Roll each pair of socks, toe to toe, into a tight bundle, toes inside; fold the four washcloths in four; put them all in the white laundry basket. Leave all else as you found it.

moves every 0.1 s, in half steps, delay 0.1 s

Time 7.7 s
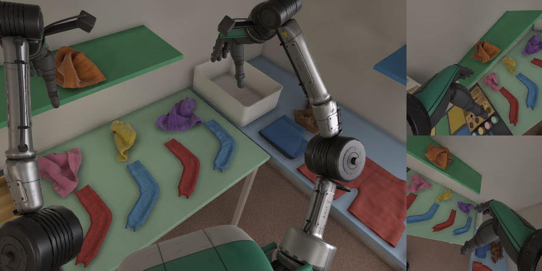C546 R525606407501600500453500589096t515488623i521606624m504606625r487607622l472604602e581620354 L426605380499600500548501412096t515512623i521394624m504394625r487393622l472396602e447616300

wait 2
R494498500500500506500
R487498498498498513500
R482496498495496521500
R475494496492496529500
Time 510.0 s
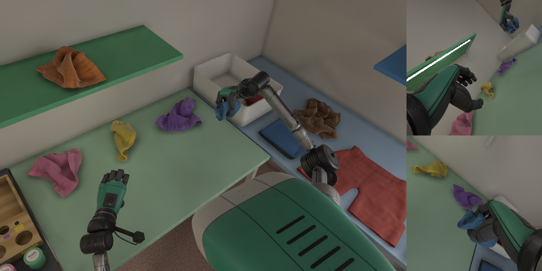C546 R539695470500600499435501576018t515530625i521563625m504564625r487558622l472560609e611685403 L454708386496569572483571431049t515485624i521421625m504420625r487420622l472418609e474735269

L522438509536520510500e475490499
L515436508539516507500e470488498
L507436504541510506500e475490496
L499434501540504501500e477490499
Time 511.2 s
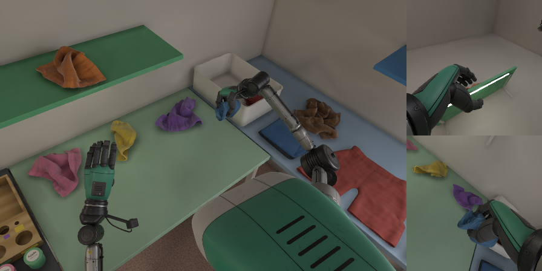C546 R539696470500600499435501576018t515530625i521563625m504564625r487558622l472560609e611685403 L446673391490510599483598489049t515485624i521421625m504420625r487420622l472418609e460728267

L450532514484480480500
L456546514477482481500e483488494
L463556513471486483500e487490495
L474566513467492485500e487490495
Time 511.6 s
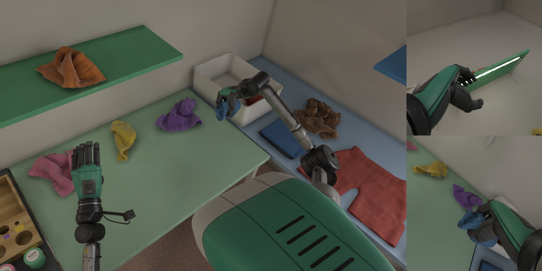C546 R539695470500600499435501576018t515530625i521563625m504564625r487558622l472560609e611685403 L434680394478522595501597477049t515485624i521421625m504420625r487420622l472418609e456726266

L485568511466496488500e485490495
L496570507464500490500e486490494
L504570504462504492500e487490495
L510566499466508493500e487488495
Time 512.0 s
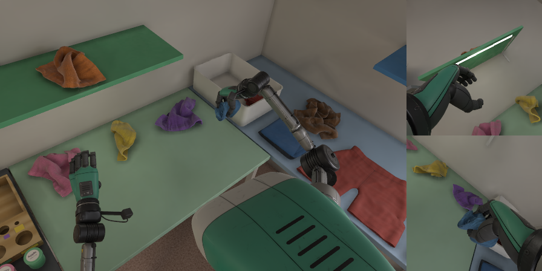C546 R539696470500600499435501576018t515530625i521563625m504564625r487558622l472560609e611685403 L430696396478547585511588454049t515485624i521421625m504420625r487420622l472418609e453724265

L516562496468512495500e489490494
L521556494470514495500e489490497
L523550492472516496500e489492497
L523544489475516496500e492492497
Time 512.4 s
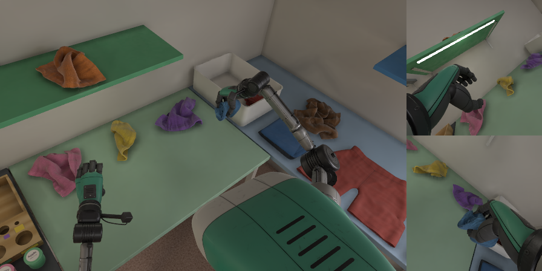C546 R539695470500600499435501576018t515530625i521563625m504564625r487558622l472560609e611685403 L434710395486567573511574434049t515485624i521421625m504420625r487420622l472418609e451722264

L524536488480516496500e493492498
L523528489485514498500e494494497
L520524489487512498500e494496500
L514516492490510498500e494496500
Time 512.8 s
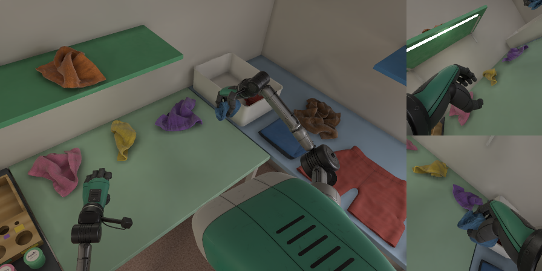C546 R539695470500600499435501576018t515530625i521563625m504564625r487558622l472560609e611685403 L439719392495578562504562422049t515485624i521421625m504420625r487420622l472418609e450720263

L510510493493508498500e497496500
L507506496494504500500
L503502497497502500500
hold
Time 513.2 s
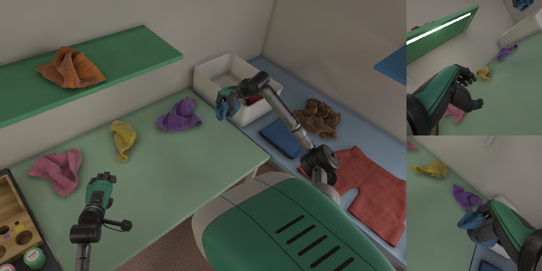C546 R539695470500600499435501576018t515530625i521563625m504564625r487558622l472560609e611685403 L442722391499582557501557418049t515485624i521421625m504420625r487420622l472418609e449720263

hold
hold
hold
B501499500
B502497500
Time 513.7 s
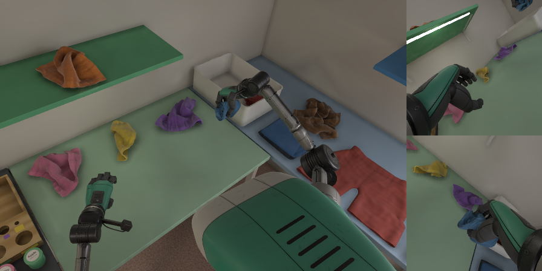C546 R539695470500600499435501576018t515530625i521563625m504564625r487558622l472560609e611685403 L442722391500582557500557418049t515485624i521421625m504420625r487420622l472418609e449720263

L501500501 B503495500
B504494500
B504494500
B505493500
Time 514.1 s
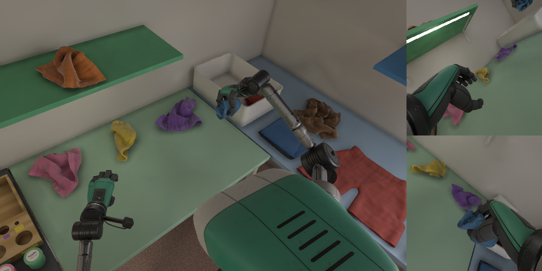C546 R540695472500600499435501576018t515530625i521563625m504564625r487558622l472560609e612685405 L443722393500582557500557418049t515485624i521421625m504420625r487420622l472418609e449720265

B505493500
B505492500
B505491500
B506491500
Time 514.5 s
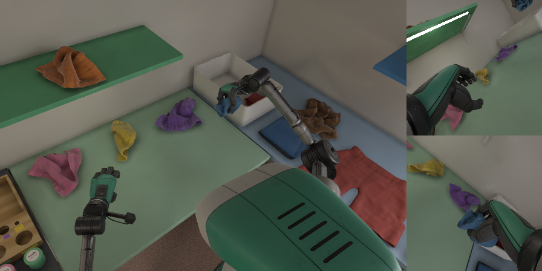C546 R541695476500600499435501576018t515530625i521563625m504564625r487558622l472560609e613685408 L444722397500582557500557418049t515485624i521421625m504420625r487420622l472418609e450720269

B506492500
B506492500
B505492500
B505493500
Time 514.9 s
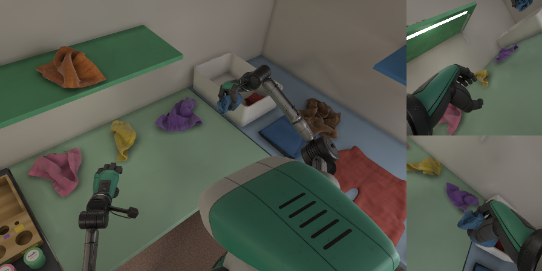C546 R542695480500600499435501576018t515530625i521563625m504564625r487558622l472560609e614685413 L445722401500582557500557418049t515485624i521421625m504420625r487420622l472418609e452720273

B504494500
B504495500
B503495500
hold
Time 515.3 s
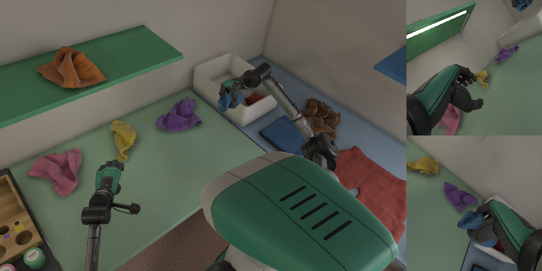C546 R543695483500600499435501576018t515530625i521563625m504564625r487558622l472560609e615685416 L446722404500582557500557418049t515485624i521421625m504420625r487420622l472418609e453720276

B501498500
hold
hold
B501498500
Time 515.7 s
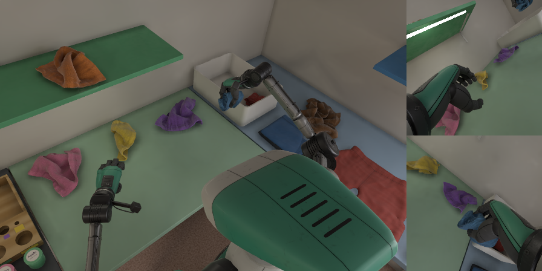C546 R543695484500600499435501576018t515530625i521563625m504564625r487558622l472560609e615685417 L446722405500582557500557418049t515485624i521421625m504420625r487420622l472418609e453720278

B503496500
B504495500
B504494500
B504493500
